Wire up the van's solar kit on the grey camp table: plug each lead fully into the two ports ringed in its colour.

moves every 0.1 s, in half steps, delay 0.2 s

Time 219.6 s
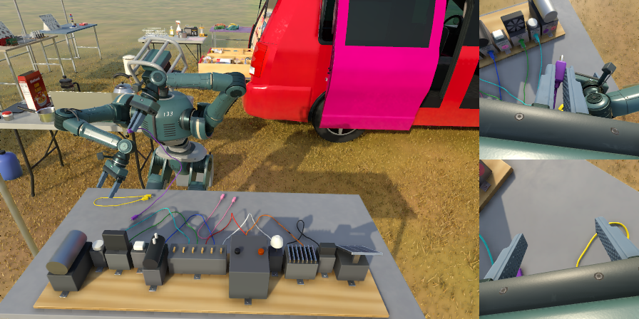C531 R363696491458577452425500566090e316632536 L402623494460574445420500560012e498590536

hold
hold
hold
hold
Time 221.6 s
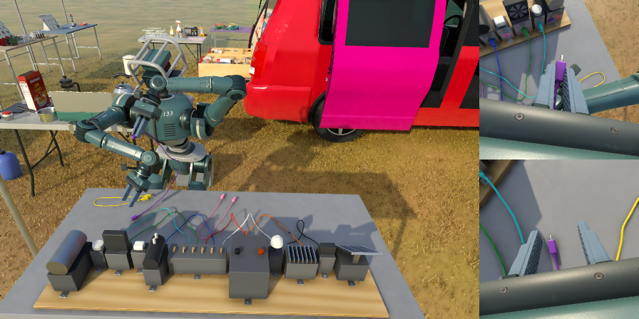C531 R386705484456577454427500569048e342641527 L404627494463576447419501558012e499592534

hold
hold
hold
R499522499500498500485
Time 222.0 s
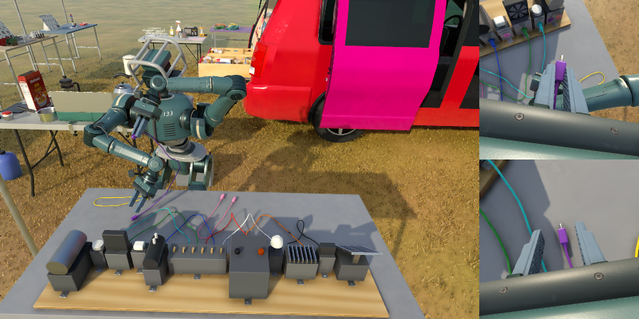C531 R393710482456576453428500569042e347645526 L404627495463576447419501558012e499592534

R500544497
R501550499500498500500
R500542500
R500532500500498500500 L500500500
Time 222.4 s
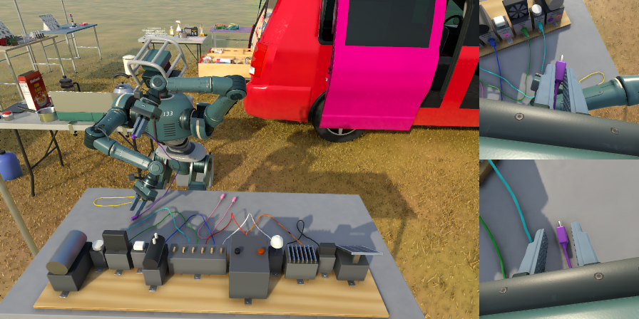C531 R393716482456576453427500568028e348648526 L404627494463576447419501558012e499592534

R500522500
R501512501
R500504500
hold
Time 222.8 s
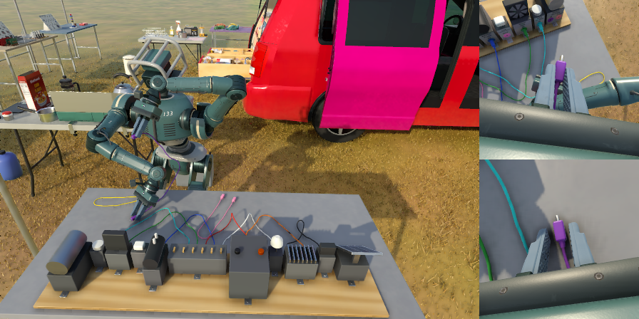C531 R393723482457576452426500567027e349652526 L404627494463576447419501558012e499592534

hold
R500502500501500499474
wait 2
R497502503501500501500
hold
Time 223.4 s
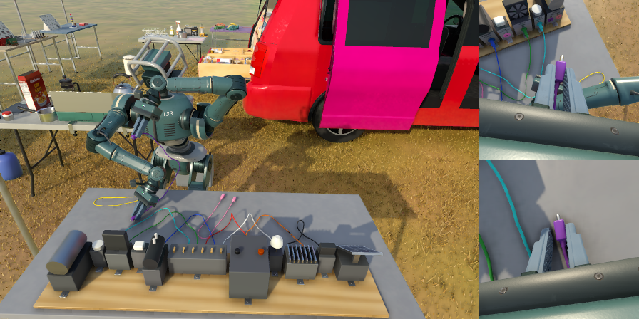C531 R393723482457577452426501567014e349652526 L404628494463576447419500558012e499592534

hold
R497486503501498501500 L509510498500498500500
R496458501501496501500 L524526494500494500500
R497426500500492500500 L540540491500490500500
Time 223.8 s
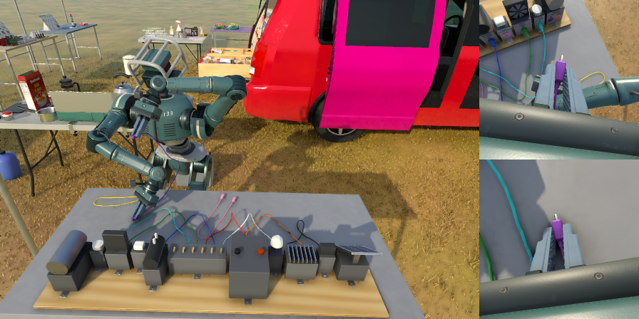C531 R393723482457577452426500567012e349652526 L404628494463576447418501558012e499592534

R496406501500488500500 L554548489500488500500e543536494
R491396502500484500500 L564554485500486500500e550550490
R491394502500484500500 L569556481500486500500
R487394504500484500500 L571556477500484500500
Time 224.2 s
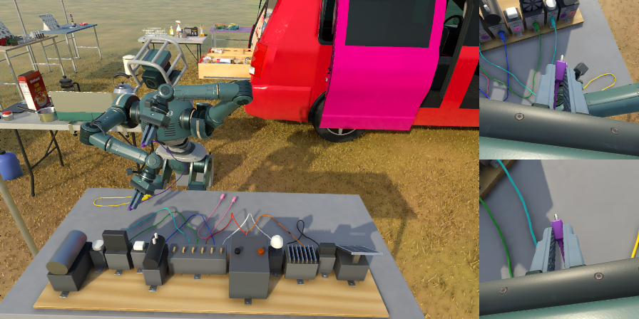C531 R392705482461576449421500561012e344643526 L414637492467576444414500552012e505597534

R483394502500482500500e459432523 L571556474500484500500
R480394502500482500500 L567556469500486500500
R476394500499484501500 L564558466499486499500
R469398496499484501500 L560560462499484499500e531558499
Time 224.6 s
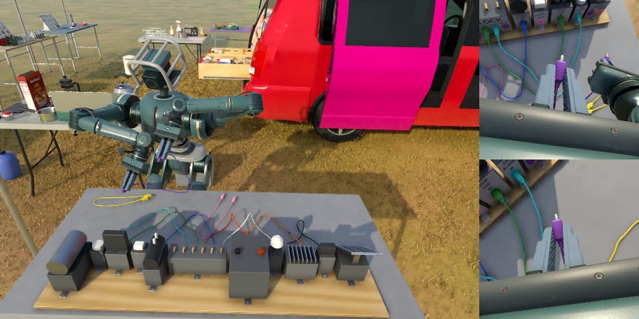C531 R389682483468576444413500550012e335628530 L430649486473576440409500541012e517608534

R460404488500482500500 L555560456500484500500
R452434471500482500500 L548562451500484500500
R446482446500482500500 L542562448499484499500
R451530431500484500500 L535564444499484499500e505540485
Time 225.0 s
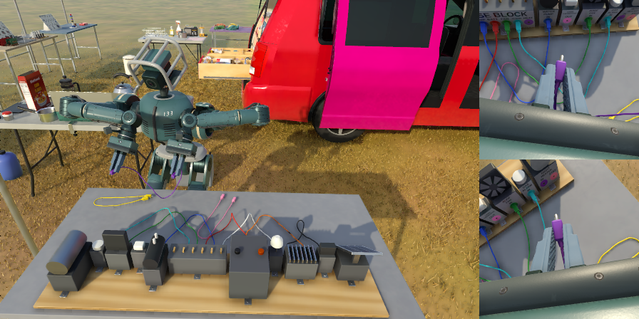C531 R381660481475576440407500538012e324618537 L442663477480576438405500531012e525621535

R464564430500484500500 L528566442500486500500e495530480
R478582434499482501500 L523568442500486500500e487522474
R486590437497482500500 L514566441497486500500e480522466
R490592439499482499500 L507568442497486500500
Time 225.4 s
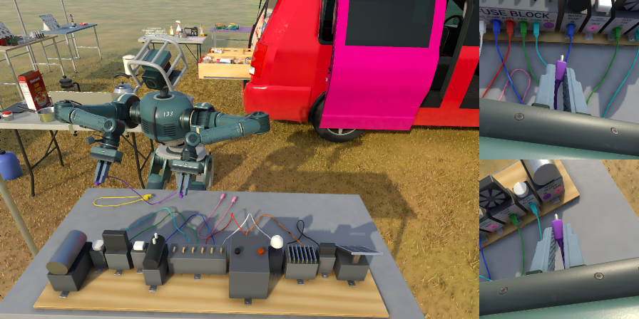C531 R372668466483576437403500526012e316624539 L450677465487575436402500520012e525629532

R493594439499482499500 L502568442499486501500
R497592443499482499500 L500566446500486500500
R498590448499484501500e515548487 L498562450500486500500
R500584452499484501500e518546487 L496556457499490501500
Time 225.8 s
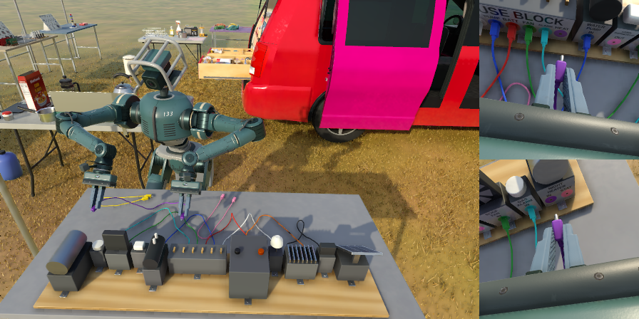C531 R370685454491576435401500514012e315636536 L451690453494575434400500510012e520633524

R502574458499486499500e518546487 L496552466499492501500
R503562468499492499500e520536490 L497544473e485510484
R501552475 L498538477
R501534483 L499524484
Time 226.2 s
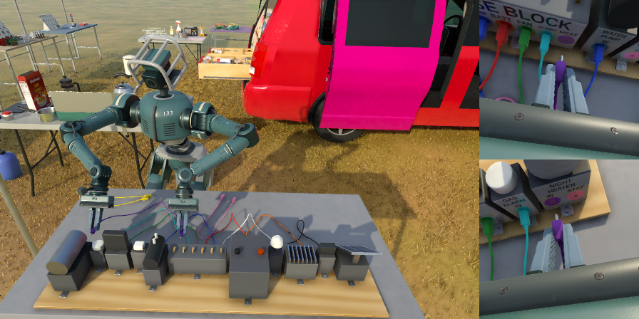C531 R370705443499575434400500501012e319647533 L450705443499575433400500501012e512636516

R502516493
L500500500
hold
L500500500
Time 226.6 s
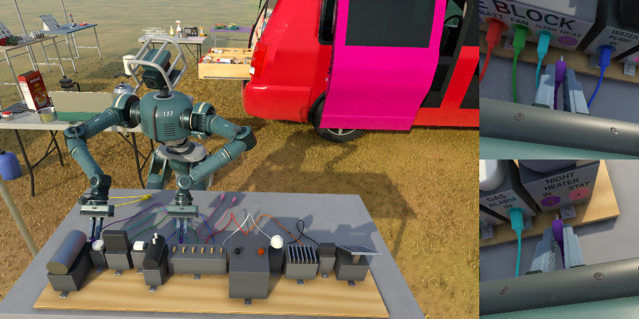C531 R370711440499575434400500501012e322651532 L450709440499574433400500501012e509638513

hold
L499500499
R503506494 L495508494
R506512489 L492516488
R505512485 L494514481499498499500
R501506483 L495508480
